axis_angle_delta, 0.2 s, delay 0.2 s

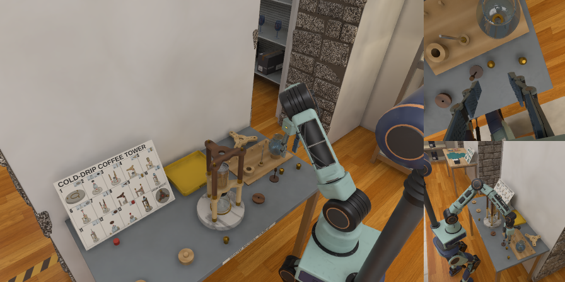R 332 -398 919, 1 0 -100, -48 -88 -1, 59. Base. Camera 62 721 1846, 42 -66 -62, -85 -53 -1

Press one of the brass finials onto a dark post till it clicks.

position: -3.6 -6.6 -5.9; rotation: 0.06 0.32 -0.94 2.1; gripper: 5.9
base: 0.0 0.0 0.0
